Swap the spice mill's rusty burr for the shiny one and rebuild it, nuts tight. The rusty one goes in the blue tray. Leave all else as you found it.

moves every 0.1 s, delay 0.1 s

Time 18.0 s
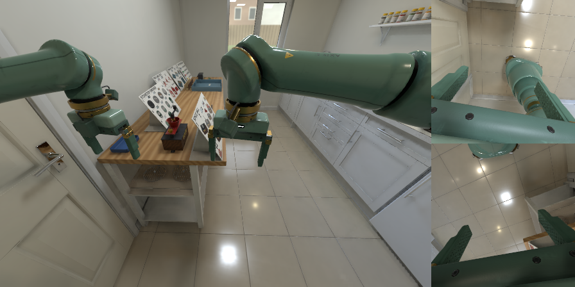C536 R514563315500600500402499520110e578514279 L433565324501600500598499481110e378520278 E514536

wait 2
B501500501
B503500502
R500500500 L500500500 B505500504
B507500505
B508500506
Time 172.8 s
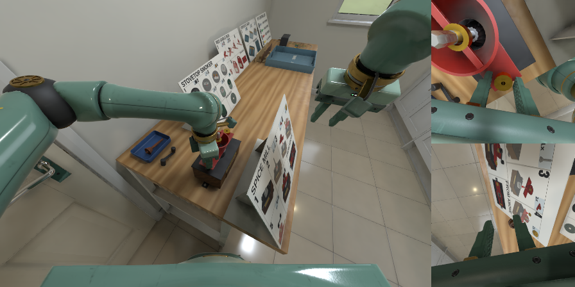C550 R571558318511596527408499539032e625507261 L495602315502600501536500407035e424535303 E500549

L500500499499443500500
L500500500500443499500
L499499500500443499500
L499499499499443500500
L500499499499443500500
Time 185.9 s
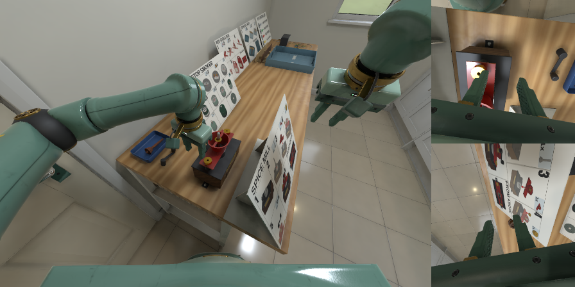C550 R571558318510596527408499539032e625507261 L484595319501600501413500549048e415550300 E500549

L475507509500450500500
L475508509499450500500
L475508509499450500500
L475509509500449500500
L476510509500450501500
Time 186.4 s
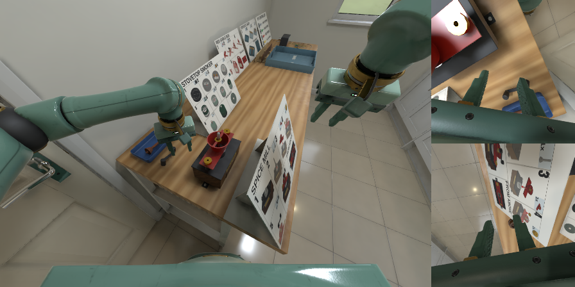C550 R571558318510596527408499539032e625507261 L472598324501600500405501468048e405546296 E500549

L476510508500451501500
L476511508500450500500
L477512508500449500500
L477513508500450500500
L478513508500450501500
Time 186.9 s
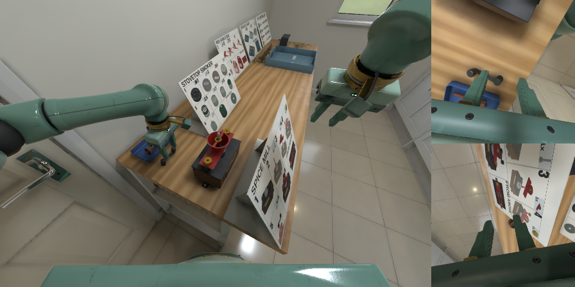C550 R571558318510596527408499539032e625507261 L459605329500600500477500403048e398544292 E500549

L479514507500450500500
L480516507500449500500
L481518506500450500500
L485518505500455500500
L488518504500460501500
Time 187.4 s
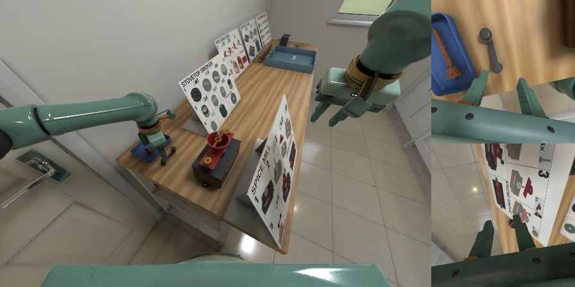C550 R571558318511596527408499539032e625507261 L448614334501600499563499423048e393544289 E500549

L493514502500470501500
L496509501500480500500
L498504500500490500500
hold
hold
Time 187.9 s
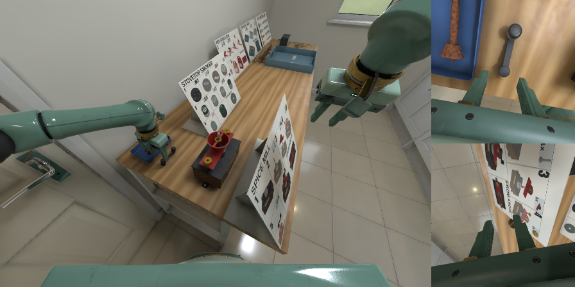C550 R571558318511596527408499539032e625507261 L445619335500600499589499454048e393546288 E500549

hold
L501509499501501499500
L501519498
L501523498501500500500
L501522499
L501519499501500500500
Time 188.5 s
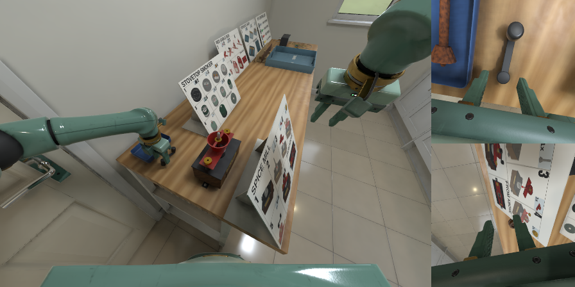C550 R571558318511596527408499539032e625507261 L446627334501600500589499454048e394549288 E500549

L500516499
L500508500
hold
hold
L500499500500500500460
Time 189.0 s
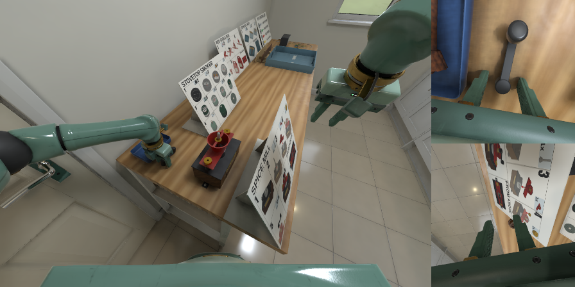C550 R571558318511596527408499539032e625507261 L446632334501600500589499454048e395553288 E500549

L500500500500500500460
L500500500500500500460
L500500499500500500478
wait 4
L499489499
L500479499
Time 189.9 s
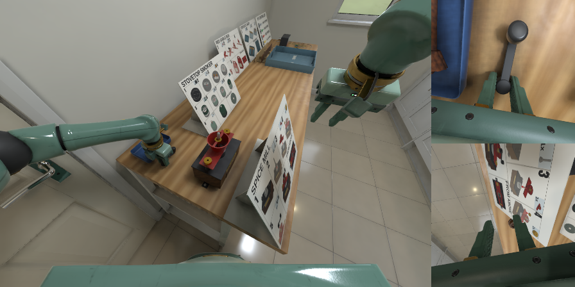C550 R571558318511596527408499539032e625507261 L446632334501600500589499454022e395553288 E500549

L505470500501500499500
L512467500503500499500
L523462500504500498500
L533460500505500497500
L539459500505500497500
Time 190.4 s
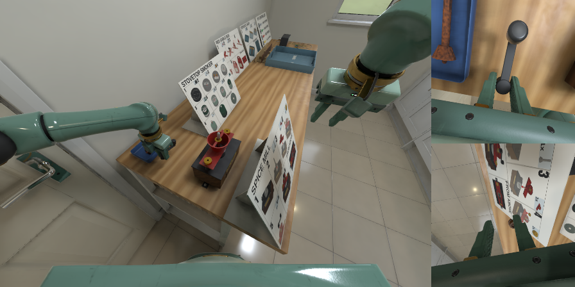C550 R571558318511596527408499539032e625507261 L450618334503600504589499454022e393546289 E500549

L541461499505500497500
L542463499506500497500
L543463499506501497500
L543464499505501497500
L545464499506500497500
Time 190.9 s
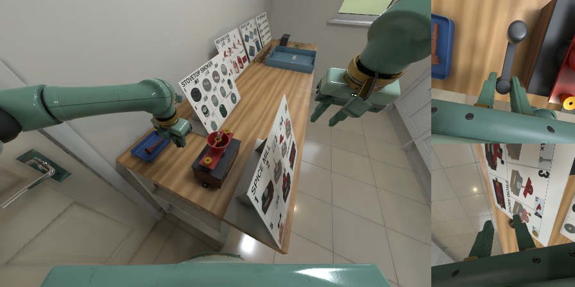C550 R571558318511596527408499539032e625507261 L472597333508599514588500453022e402536295 E500549

L545465500506500496500
L545467499506500496500
L543471499505500497500
L540476499505500497500
L531486499504500498500
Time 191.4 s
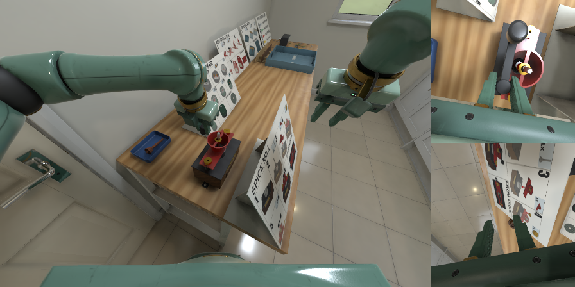C550 R571558318511596527408499539032e625507261 L495580333513596523588499453022e418525301 E500549

L520495499503500498500
L510500499
L503500500
hold
hold
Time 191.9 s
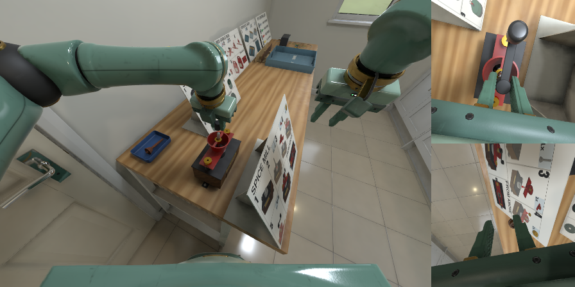C550 R571558318511596527408499539032e625507261 L505577332515595527588499453022e425523303 E500549

L501507501
L501513502501500501500
L501513502
L501509501
L501507500
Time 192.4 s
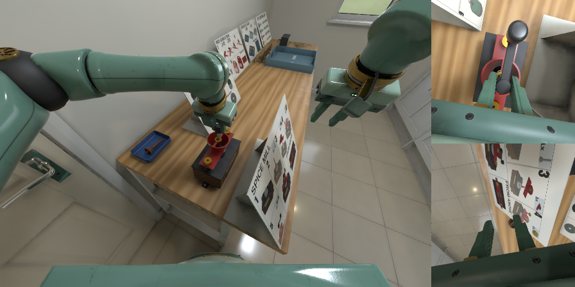C550 R571558318511596527408499539032e625507261 L505582333515595528588500453022e426526303 E500549

L500507499
L500508499
L499509499
L500510499
L500509499
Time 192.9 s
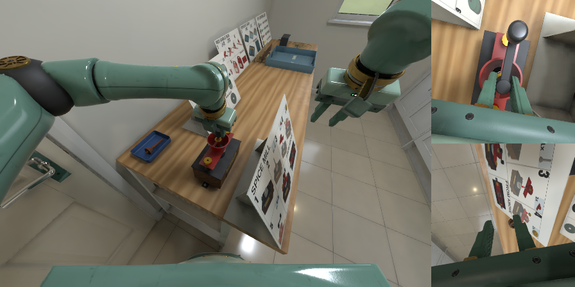C550 R571558318511596527408499539032e625507261 L505586333515595528588500453022e427529304 E500549

L500505499
hold
hold
L500500499500500500522
hold
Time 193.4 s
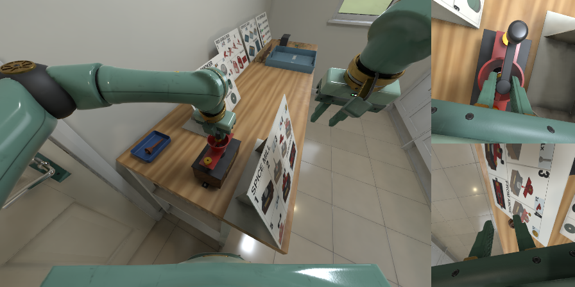C550 R571558318511596527408499539032e625507261 L505588333515595528588500453022e427530304 E500549

hold
L500499500
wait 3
L498489497
L495478494
L490473496
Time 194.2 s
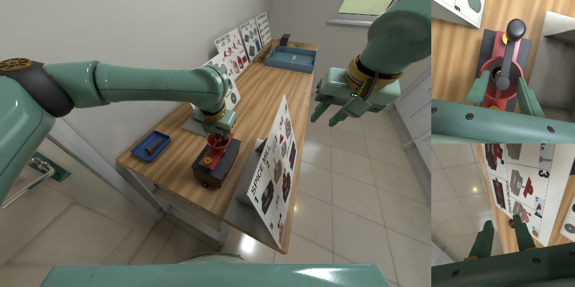C550 R571558318510596527408499539032e625507261 L505585333515595528588500453044e426529304 E500549

L484475500
L471482508499499500500
L460488514499498500500
L452494517499498500500
L450496518500498500500
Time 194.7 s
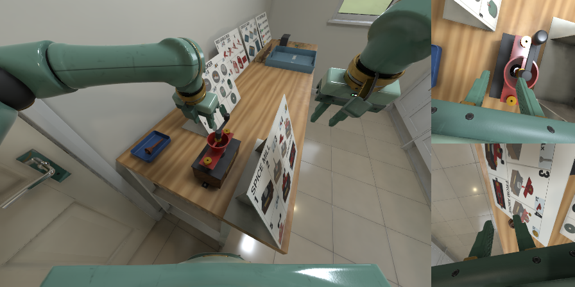C550 R571558318510596527408499539032e625507261 L491576336515595528589499455044e416523300 E500549

L448498519500497500500
L448499519
L448501519499498501500
L449502518499497501500
L452502517500497500500
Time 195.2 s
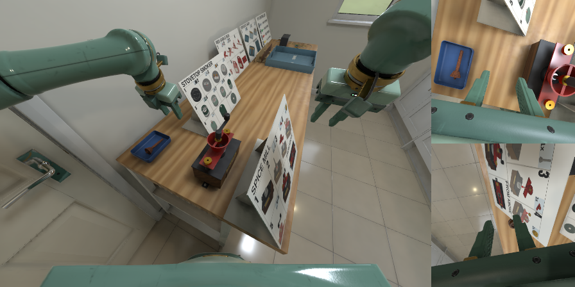C550 R571558318510596527408499539032e625507261 L464575347514595527591499458044e398527292 E500549

L456502516500498500500
L466501512500498500500
L477501508
L489500504
hold
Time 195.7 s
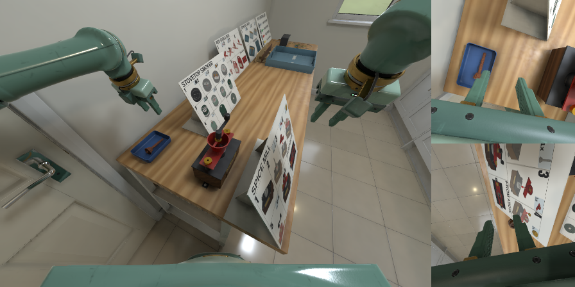C550 R571558318511596527408499539032e625507261 L446576354513595528592498461044e389530286 E500549

hold
hold
hold
hold
hold
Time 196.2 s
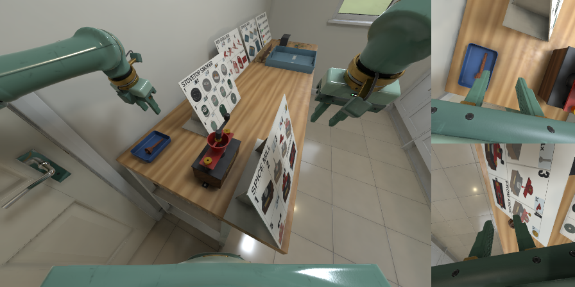C550 R571558318511596527408499539032e625507261 L445576354513595528592499461044e389530286 E500549

hold
hold
L500500499
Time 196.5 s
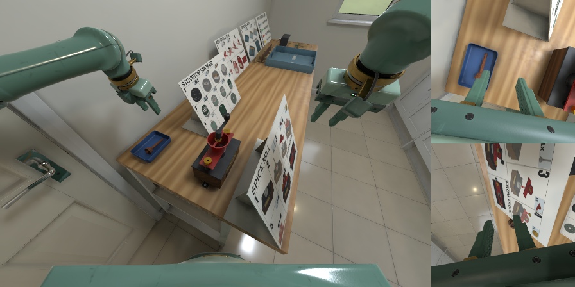C550 R571558318511596527408499539032e625507261 L445576354513595528592499461044e389530286 E500549

done
